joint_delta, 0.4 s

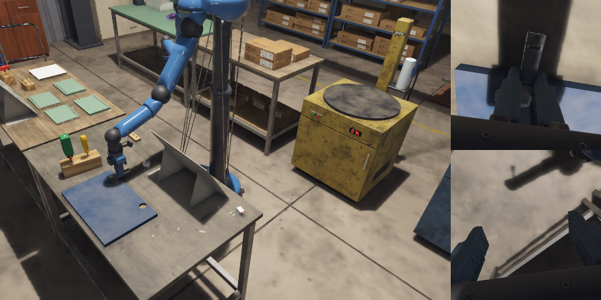R joints 74 4 100 0 -104 -74, 185 -581 116, 0 0 -100, 0 100 0, 94. L joints 39 32 45 0 -77 -6, 489 543 41, 0 0 -100, -55 84 0, 16. Torso joints 845. Base. Camera 264 1935 1166, -18 -79 -59, -98 19 4

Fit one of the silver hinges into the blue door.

L500506480500514500484 B500500500
